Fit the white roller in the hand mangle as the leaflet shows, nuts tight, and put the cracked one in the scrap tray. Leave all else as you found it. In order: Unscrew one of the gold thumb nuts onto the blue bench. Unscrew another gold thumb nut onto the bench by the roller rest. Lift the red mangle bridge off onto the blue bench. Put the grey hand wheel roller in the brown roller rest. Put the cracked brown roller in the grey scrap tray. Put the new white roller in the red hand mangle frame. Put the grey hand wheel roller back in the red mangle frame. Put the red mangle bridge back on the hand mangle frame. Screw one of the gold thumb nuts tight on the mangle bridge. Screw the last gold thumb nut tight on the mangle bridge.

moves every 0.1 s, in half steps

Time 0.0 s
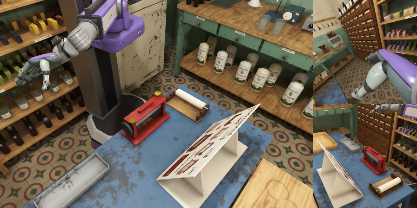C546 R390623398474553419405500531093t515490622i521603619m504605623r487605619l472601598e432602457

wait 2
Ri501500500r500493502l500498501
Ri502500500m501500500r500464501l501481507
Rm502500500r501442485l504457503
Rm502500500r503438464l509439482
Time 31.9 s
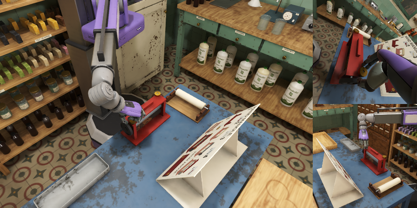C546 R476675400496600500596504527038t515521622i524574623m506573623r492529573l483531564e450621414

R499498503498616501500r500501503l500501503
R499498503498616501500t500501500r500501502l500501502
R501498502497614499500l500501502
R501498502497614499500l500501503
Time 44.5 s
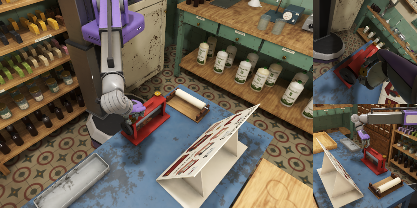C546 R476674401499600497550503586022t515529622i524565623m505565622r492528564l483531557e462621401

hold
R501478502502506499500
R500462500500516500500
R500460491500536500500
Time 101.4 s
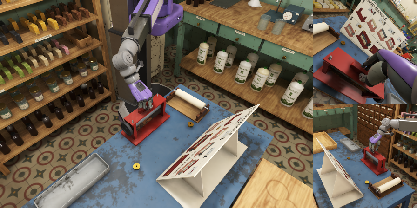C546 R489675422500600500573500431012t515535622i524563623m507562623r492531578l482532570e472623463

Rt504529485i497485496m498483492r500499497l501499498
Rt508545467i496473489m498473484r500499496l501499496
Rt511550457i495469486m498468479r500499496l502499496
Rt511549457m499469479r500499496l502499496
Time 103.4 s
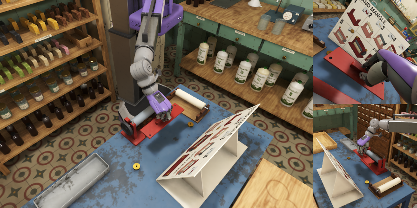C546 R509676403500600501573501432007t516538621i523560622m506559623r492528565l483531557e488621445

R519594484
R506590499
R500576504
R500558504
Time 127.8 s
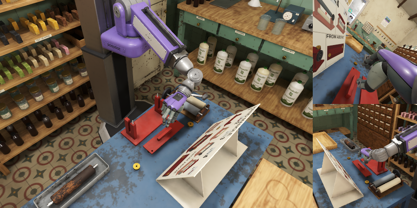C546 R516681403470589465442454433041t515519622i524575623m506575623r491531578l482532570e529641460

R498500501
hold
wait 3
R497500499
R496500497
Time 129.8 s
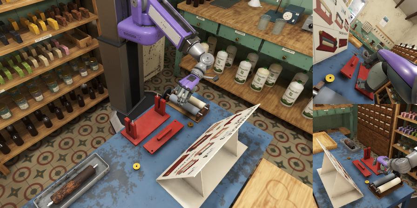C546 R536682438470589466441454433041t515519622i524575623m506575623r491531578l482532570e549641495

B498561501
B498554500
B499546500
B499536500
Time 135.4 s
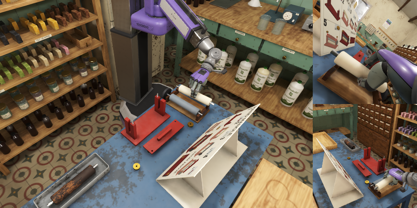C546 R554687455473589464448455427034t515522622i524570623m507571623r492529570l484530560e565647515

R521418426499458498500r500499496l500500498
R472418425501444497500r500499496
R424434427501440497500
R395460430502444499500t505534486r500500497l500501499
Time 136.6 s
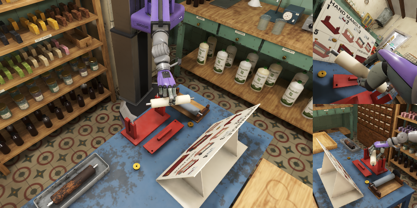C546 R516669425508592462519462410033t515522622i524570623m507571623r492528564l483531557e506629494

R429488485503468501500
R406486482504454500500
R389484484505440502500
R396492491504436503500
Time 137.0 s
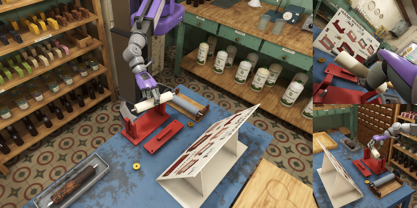C546 R496667422519593470551464421033t515522622i524570623m507571623r492528564l483531557e480626483

R425506500504444503500
R460518505503462501500
R487522506502478499500
R503514505502490499500
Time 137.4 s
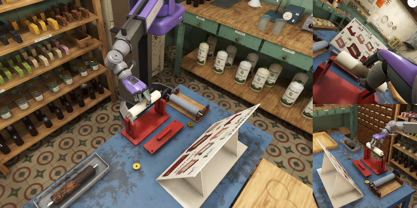C546 R488671422526594476569465436034t515522622i524570623m507571623r492528564l483531557e463629473

R502506504
R501500502
hold
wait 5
R504496503
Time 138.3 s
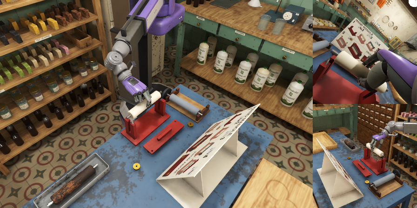C546 R488671422526594477569466436034t515522622i524571623m507571623r492528564l483531557e463629472

hold
hold
R501498502
R503508501500502500500
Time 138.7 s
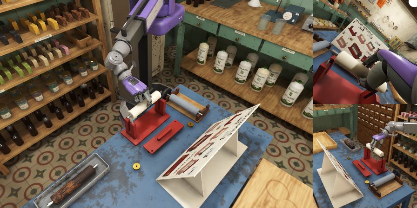C546 R489671423526594477569466436034t515522622i524571623m507571623r492528564l483531557e463629472

R506520499t505534486m498485495r500501498
R506526499500502500500
R503524501
R502522504499502503500
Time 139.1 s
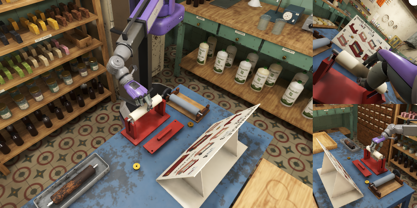C546 R490677422525594477568466435034t516522622i524571623m505571623r492529564l483531557e464634472

R501522502
R501524502500500500500
R501528502
R501538502
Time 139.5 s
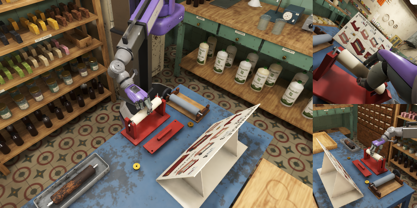C546 R489684422525594477568466435033t517522622i524571623m505571623r492529564l483531557e464639473

R501546502
R503552501
R503550501
R501540502
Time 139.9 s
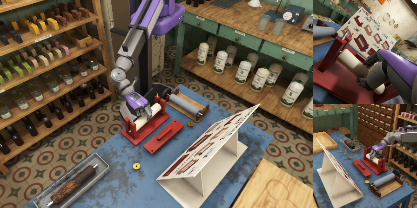C546 R490695423525594477568466435034t517522622i524571623m505571623r492529564l483531557e464649472

R501524502
R503512501
R502504499
hold
hold
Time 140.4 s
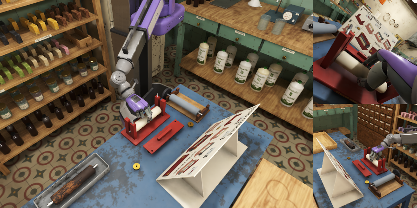C546 R490698422525594476568466435034t516521622i524571623m505571623r493529564l483531557e464652472

Rt502518495i499491498m500493498r500500499
Rt499500500i499500500m500499500r500500499l499500500
Rt500499500i500501500m500501500r499500500l499500500
Ri500501500r499500500l501500500
Rt500500499i500501500m500501500r500500501l501500500
R501500502i500501500m500501500r501500500
Rt500496500i500505500m500505500r500500501l500500501
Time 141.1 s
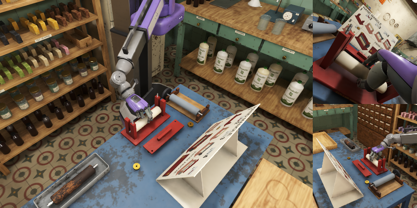C546 R490698422525594477568466435039t516519622i524573623m505573623r492529564l483531556e464652472

R501496502t500494500i500507500m500508500r499501505l500499505
R495480504t500495500i500507500m501507500r499501506l500501509
R491460509500502500500t500498500l500501506
R489434510500514500500m501501500r500502508l500501504
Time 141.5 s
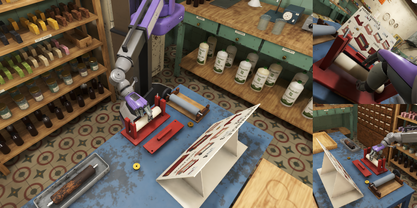C546 R488694423525594476568466435051t516514622i524580623m506580623r492530571l482531563e463648473

R492412506500530500500r500501507l500500505
R511398499498552501500t500501500i499500500r500500505l500500505
R539402497497568499500r499501503l500501506
R575438505496568500500
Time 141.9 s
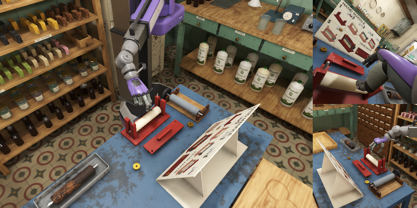C546 R490674423516594470541466416051t515515622i524580623m506580623r492530577l482531568e475632484

R603476512496560500500l500501502
R602494516494548501500
R587496517494536501500
R574498516496530500500
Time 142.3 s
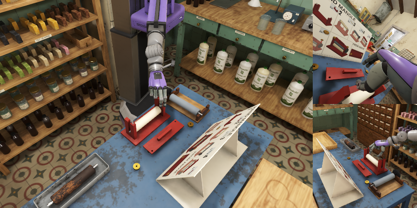C546 R509671426503593463508463407050t515515622i523580623m506580623r491532579l482532570e503629494

R572500517496528500500
R577500524496528500500
R578500530497528499500
R579500532498532501500
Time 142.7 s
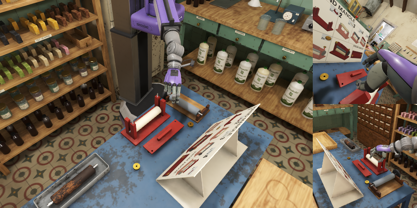C546 R525671431496592461489461409050t515515622i523580623m506580623r491532579l482532570e522630500

R588514543496542502500
R594532555496552502500
R571550568496554502500
R535566574498552501500
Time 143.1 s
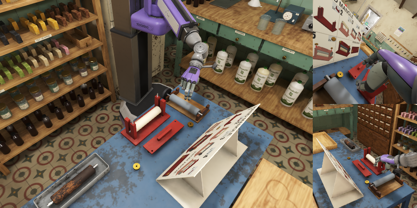C546 R542677442481591462459458419050t515515622i523580623m506580623r491532579l482532570e549636507

R500564571500542500500
R480552560503528501500
R476538544503518501500
R482524528503512501500
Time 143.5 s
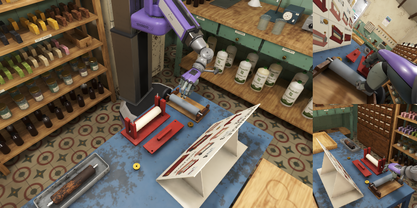C546 R540688455473590466442457431050t515515622i523580623m506580623r491532579l482532570e555646514

R489514514
R494506505502504499500
R496502502502502499500
hold
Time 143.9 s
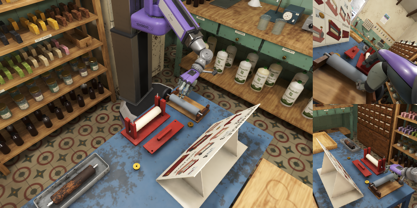C546 R539690457472590468440457432050t515515622i523580623m506580623r491532579l482532570e555647514

hold
R500500500
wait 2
R497502499
hold
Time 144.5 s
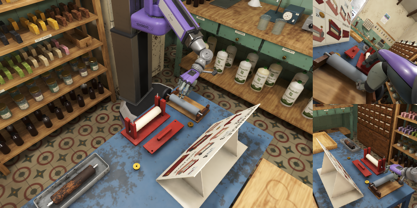C546 R539691457472591468440458432050t515515622i523580623m506580623r491532579l482532570e555647514

hold
hold
R494512496
R489526490
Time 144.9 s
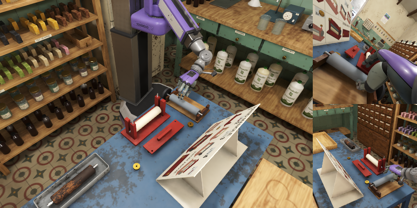C546 R538693456472591468440458432050t515515622i523580623m506580623r491532579l482532570e554648514

R487536486
R488536488
R491528491
R492522493
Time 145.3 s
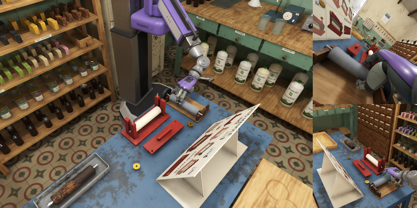C546 R536700454472591468440458432050t515515622i523580623m506580623r491532579l482532570e553655511

R496512495
R497504499
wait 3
Rt500502500m500496500
Rt500504500i500499500m500494500
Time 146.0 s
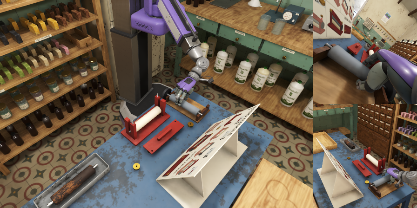C546 R535701454472591468440458432050t515515622i523580623m506580623r491532579l482532570e552656510

Rm500494500
Rm500494500
Rm500494500
Rt499501500i500499500m500494500
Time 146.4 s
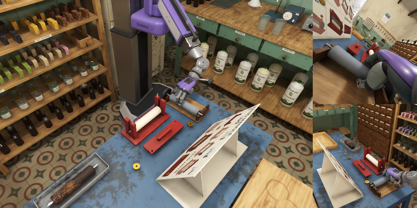C546 R535701454472591468440457432042t515519622i523579623m506572624r491532579l482532570e552656510

Rt499502500i500504500m500499500
R500500500t500504500
Rt500505500m500500499
Rt500505499i500501500m500494498
Rt501517495i500493500m499487496r500499496l501500498
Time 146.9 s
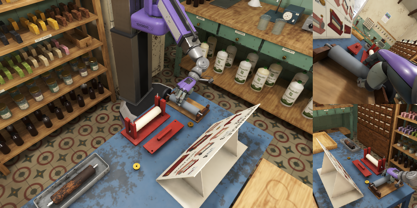C546 R535701454472591468440458432041t515521622i523583623m507572623r491532579l482532570e552656510

Rt503528490i499486499m499481493l502499496
R500488500t503531488i499485499m499480493r501499496
R500468500t504533488i499487498m499476492r501499496l502499496
R501446497500498500500t503532488m499475491r500499496l501499496
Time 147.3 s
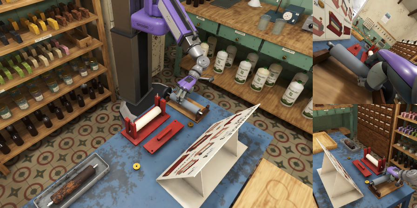C546 R536697453472591468440458432033t516524622i523573623m506571624r492530574l483531565e552654510

R503432492500494500500r500499496l501499496
R510412480500490500500t501533487r500499496l501499496
R520394462500484500500m500477491r500499496l501500497
R523380454500480500500i500492499r500499496
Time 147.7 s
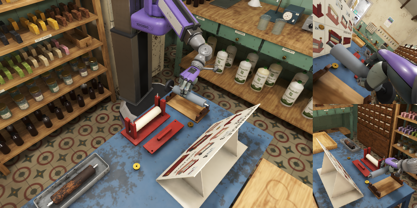C546 R539677447475591467447458426033t517523622i523572623m506570624r492529570l484530560e552639509

R519372456498478501500r500499496l500500498
R514366463497478499500
R510362469497478499500t500533487r500500496l500501499
R508362474498476501500
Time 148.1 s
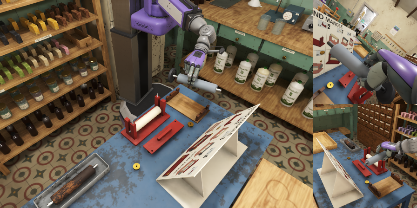C546 R542649439481591463459459419033t516523622i523572623m506571624r492528567l483530558e549617505

R503362479498476501500
R483378473500468500500r500500497l500500499
R450402459500456500500
R417446450501450497500
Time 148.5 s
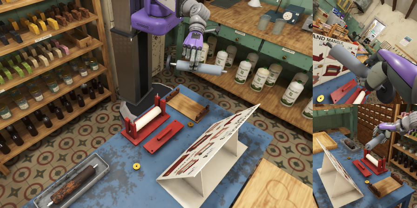C546 R537626432492592461483460410033t516523622i523572623m506571624r492529565l483531556e538596502

R395504450501450497500
R385550457502450499500
R383572466502452499500
R383584477502450499500
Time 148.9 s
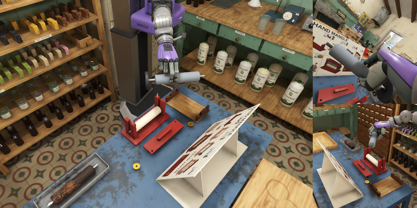C546 R514637423506593463516462409033t516523622i523572623m506571624r492528565l483531556e507601493

R388590488503448501500
R395592492503446501500
R404594492504444500500
R420590489504448500500
